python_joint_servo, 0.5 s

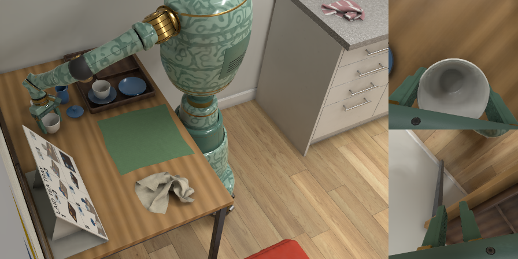R joints 14 22 -41 129 70 -130 59, 331 -101 889, 20 17 -97, -65 76 0, 20. L joints 57 65 -89 57 117 -81 19, 351 576 797, -25 -2 -97, -9 100 0, 79. Torso joints 384. Base. Camera -918 1353 2301, 39 -56 -73, -78 -62 6
right.servo_j([0.251, 0.388, -0.710, 2.245, 1.224, -2.276, 1.032])
right.gripper.move(0.020)
left.servo_j([1.001, 1.129, -1.552, 0.988, 2.048, -1.411, 0.325])
left.gripper.move(0.079)
torso.move(0.384)
base.move(0.000, 0.000, 0.000)

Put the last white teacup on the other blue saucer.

left.servo_j([1.113, 1.297, -1.528, 1.290, 2.039, -1.569, 0.521])
left.gripper.move(0.069)
